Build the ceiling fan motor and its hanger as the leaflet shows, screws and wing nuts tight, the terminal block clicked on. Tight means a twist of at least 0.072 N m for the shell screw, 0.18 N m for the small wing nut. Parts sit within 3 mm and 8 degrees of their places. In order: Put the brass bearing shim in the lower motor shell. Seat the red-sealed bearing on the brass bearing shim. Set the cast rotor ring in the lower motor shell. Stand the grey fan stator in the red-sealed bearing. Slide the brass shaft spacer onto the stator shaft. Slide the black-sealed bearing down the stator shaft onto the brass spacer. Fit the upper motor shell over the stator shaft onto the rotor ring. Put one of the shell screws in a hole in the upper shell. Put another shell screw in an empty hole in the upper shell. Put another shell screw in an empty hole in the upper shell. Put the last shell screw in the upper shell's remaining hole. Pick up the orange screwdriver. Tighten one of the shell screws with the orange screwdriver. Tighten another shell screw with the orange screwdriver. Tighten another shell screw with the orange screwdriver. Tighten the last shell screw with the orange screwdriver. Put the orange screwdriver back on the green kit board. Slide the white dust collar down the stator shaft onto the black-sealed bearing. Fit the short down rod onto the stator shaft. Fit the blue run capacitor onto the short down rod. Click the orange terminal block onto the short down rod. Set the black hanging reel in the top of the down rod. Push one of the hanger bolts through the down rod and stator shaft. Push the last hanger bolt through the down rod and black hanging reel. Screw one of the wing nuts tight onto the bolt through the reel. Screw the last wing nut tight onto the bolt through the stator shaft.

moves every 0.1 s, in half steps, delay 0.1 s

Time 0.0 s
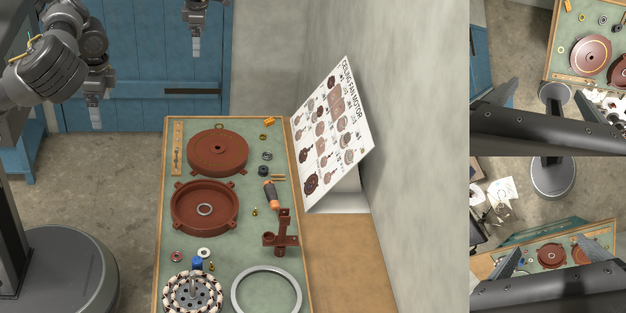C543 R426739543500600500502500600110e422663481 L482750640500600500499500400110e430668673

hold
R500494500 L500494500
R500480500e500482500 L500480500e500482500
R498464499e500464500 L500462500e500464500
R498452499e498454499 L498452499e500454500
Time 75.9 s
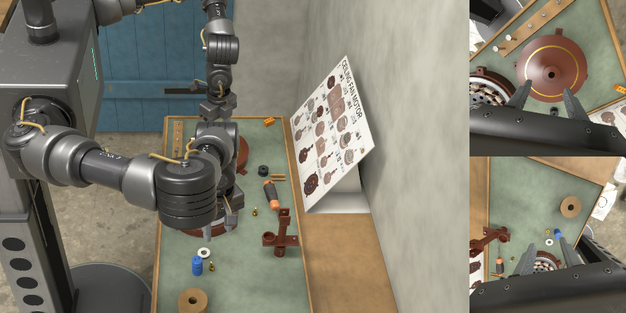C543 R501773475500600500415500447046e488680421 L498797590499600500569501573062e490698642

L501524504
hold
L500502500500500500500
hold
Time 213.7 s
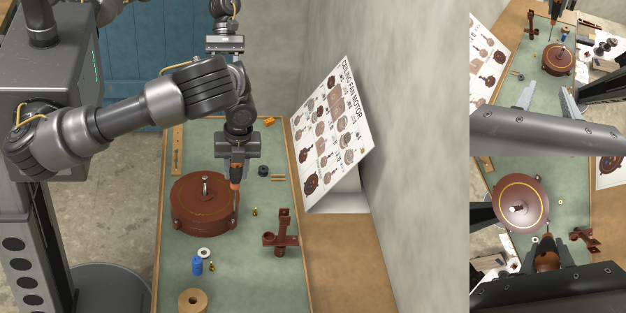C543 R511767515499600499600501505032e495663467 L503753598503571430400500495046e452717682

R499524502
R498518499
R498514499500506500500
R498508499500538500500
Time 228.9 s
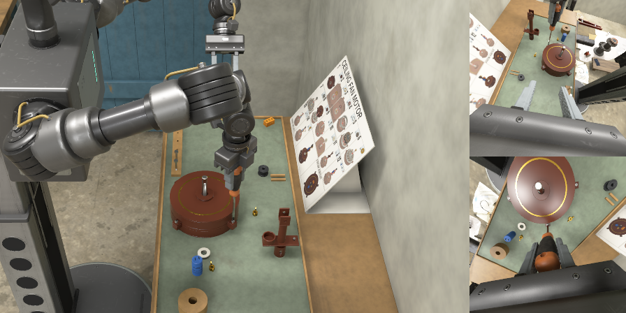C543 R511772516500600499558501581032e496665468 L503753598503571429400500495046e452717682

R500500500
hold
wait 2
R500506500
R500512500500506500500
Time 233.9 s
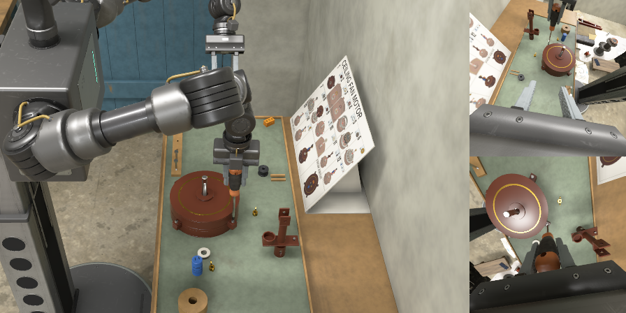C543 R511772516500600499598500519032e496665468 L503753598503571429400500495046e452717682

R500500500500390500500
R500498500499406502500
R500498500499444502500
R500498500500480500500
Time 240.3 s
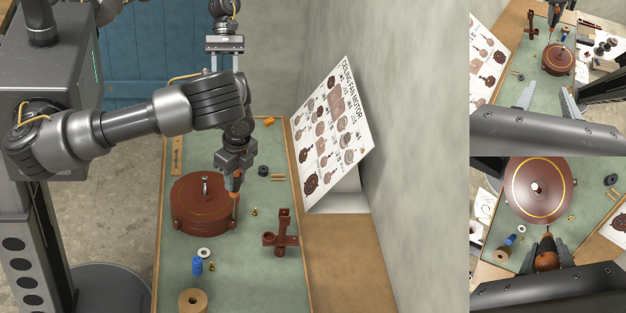C543 R511773516500600499579501561032e498669467 L503753598503571429400500495046e452717682

R500502500501602498500
R500502500501604498500
R501502498502604501500e504514489
R501502498502602501500
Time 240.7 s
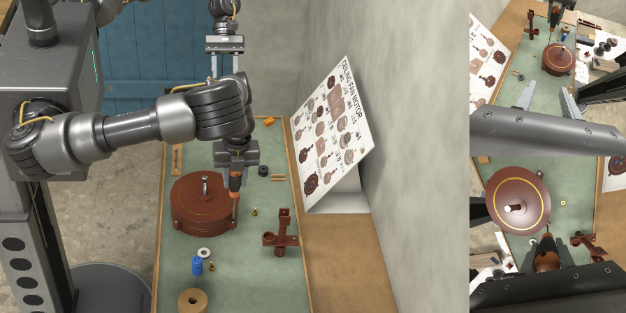C543 R511773516500600498600500492032e499673465 L503753598503571429400500495046e452717682

R498502499500604500500
R497502501500602500500
R500502500500602500500
R500502500500602500500
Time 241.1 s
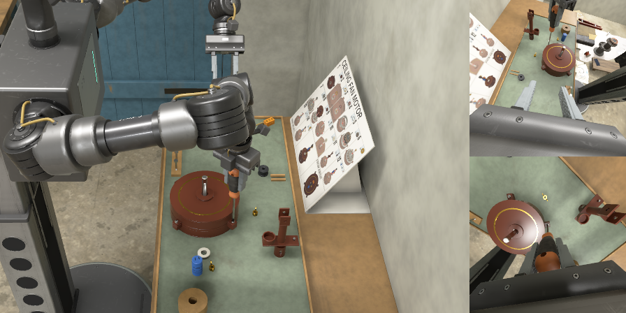C543 R511773516499600499567500426032e500677462 L503753598503571429400500495046e452717682

R500502500502602501500e501506496
R498502499502602501500
R497502501500602500500
R499502502500602500500
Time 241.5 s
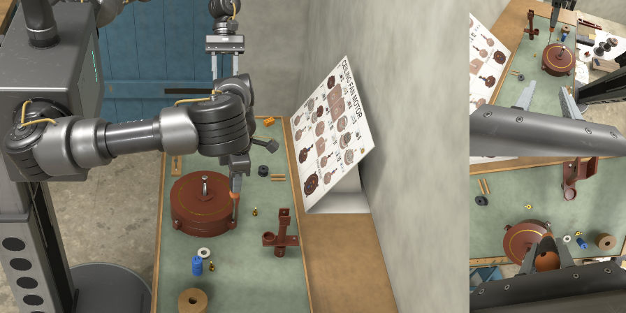C543 R511773516500600500498500400032e501679461 L503753598503571430400500495046e452717682

R500502500502602501500e503516490
R500500500502604501500
R500500500502602501500e501510496
R499500502502600501500e501506498
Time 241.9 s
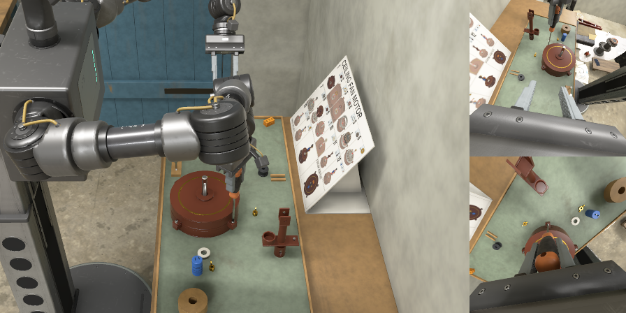C543 R511774516500600500430500429032e501682460 L503753598503571430400500495046e452717682

R499500502502602501500e498494499
R499500502500602500500e498490499
R499500502502602501500
R499500502502596501500
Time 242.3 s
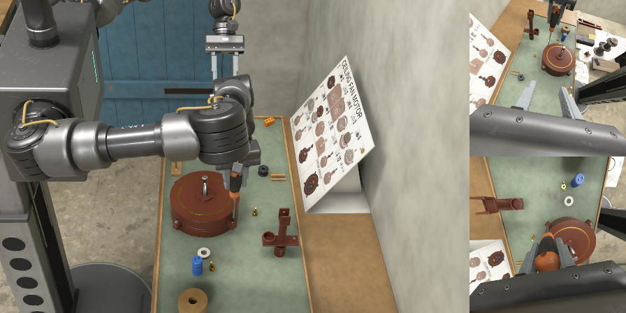C543 R511774516500600500400500495032e501681460 L503753598503571430400500495046e452717682

R500500500500468500500
hold
hold
hold
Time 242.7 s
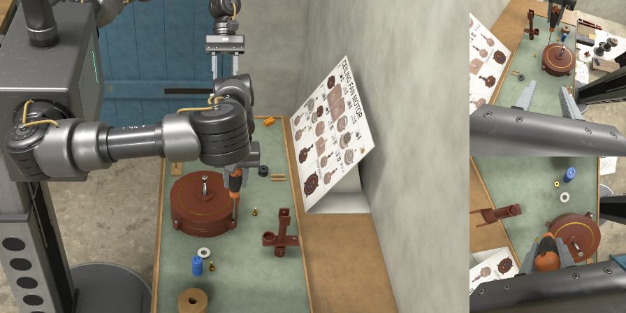C543 R511774516500600500400500491032e501681460 L503753598503571430400500495046e452717682

hold
R500502500502510501500
R500504500502524501500
R499504502502530501500e501502498
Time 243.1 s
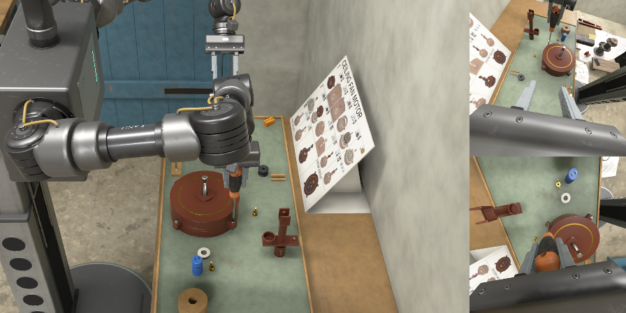C543 R511774516500600500400500496032e501682460 L503753598503571429400500495046e452717682

R499504502502530501500
R499504502502530501500
R499504502502528501500
R500504500502520501500
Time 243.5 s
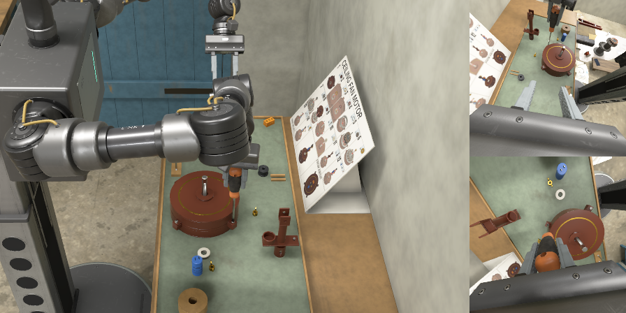C543 R511774516500600500401500517032e501682460 L503753598503571429400500495046e452717682

hold
hold
hold
R500502500502492501500
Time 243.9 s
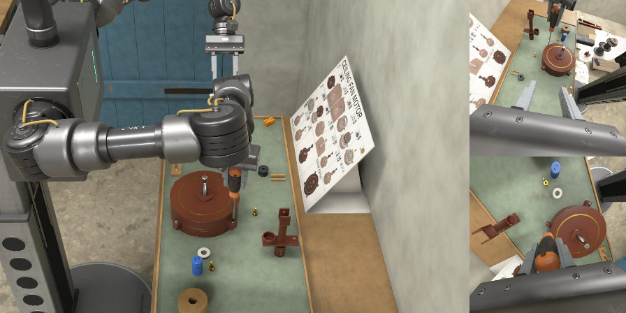C543 R511774515500600500403500522032e501682460 L503753598503571430400500495046e452717682

R500498500500484500500
R500494500500486500500
R500486500
R500474500e491468501
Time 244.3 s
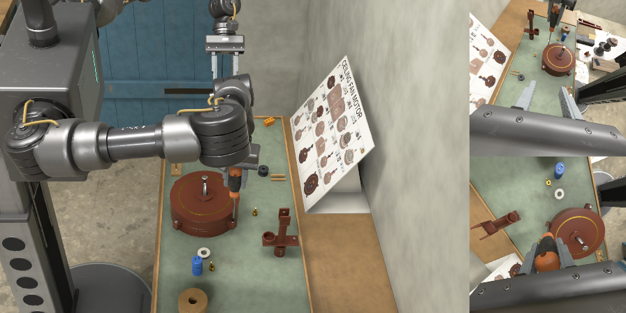C543 R511773516500600500401500514032e501681459 L503753598503571429400500495046e452717682

R498464499500496500500e486450504
R496458499500478500500e484450503
R492458499500456500500e485458500
R484462499500428500500e485462500
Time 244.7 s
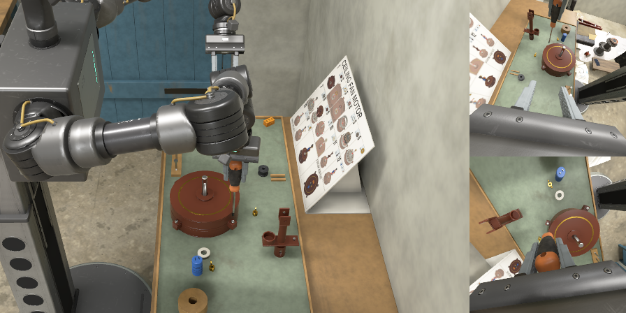C543 R511765515500600500400500503032e498671460 L503753598503571429400500495046e452717682

R475468498500404500500e485462500
R467474498499392502500
R461478498498388499500
R457484497498386499500
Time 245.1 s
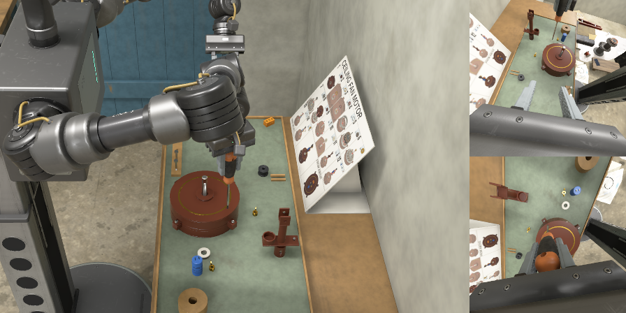C543 R505759515500600500422500438032e495664459 L503753598503571429400500495046e452717682

R457488497500386500500e485472501
R456492499499386502500
R455494496499386502500
R454496498499388502500
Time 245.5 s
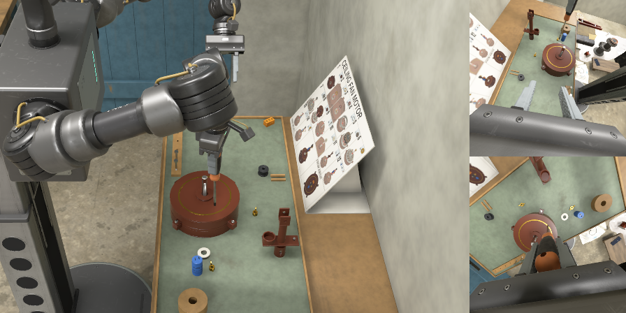C543 R496757515500600499495499400032e493659460 L503753598503571429400500495046e452717682

R455498496500386500500e492484506
R454500498500386500500e493484508
R454502498499386502500e495490509
R456504499499386502500e499496510
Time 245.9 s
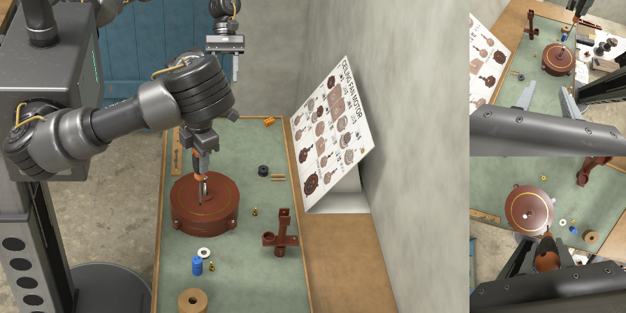C543 R486757514501600499571499429032e491656462 L503753598503571429400500495046e452717682

R457508497499386502500e500500513
R459514497499388502500e503506516
R461520498499388502500e508512520
R469526498499398502500e513520519
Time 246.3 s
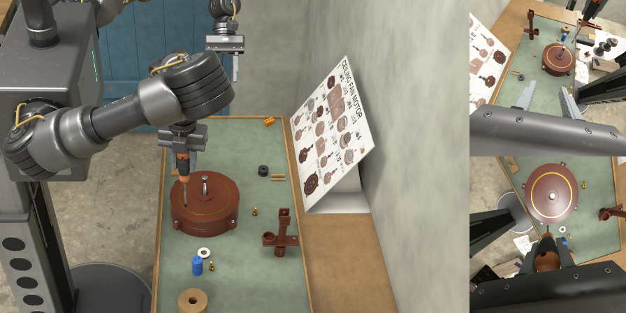C543 R477759514500600499600500505032e492657465 L503753598503571430400500495046e452717682

R477528499500412500500e515526518
R488524498500442500500e511522512
R496516499500470500500
R498508499500488500500
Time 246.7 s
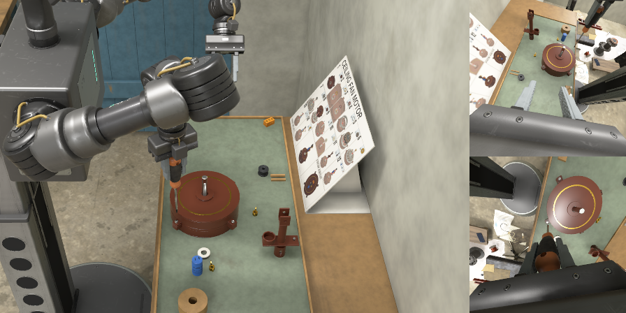C543 R473764514501600499583500556032e495662468 L503753598503571429400500495046e452717682

hold
hold
hold
hold
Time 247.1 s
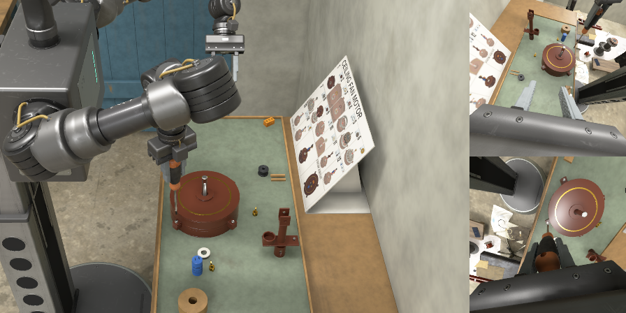C543 R473765514501600499581500559032e495662468 L503753598503571429400500495046e452717682

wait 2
R499516502
R499532504
R499532502
R500524500
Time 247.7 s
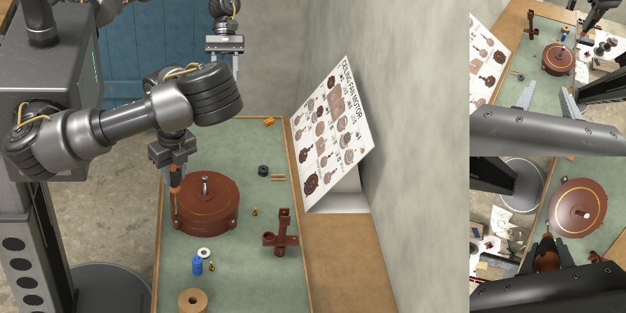C543 R473770514501600499581500559032e497667470 L503753598503571430400500495046e452717682

R500518500
R498514499500506500500
R498508499500538500500
R500504500501574498500e499496504
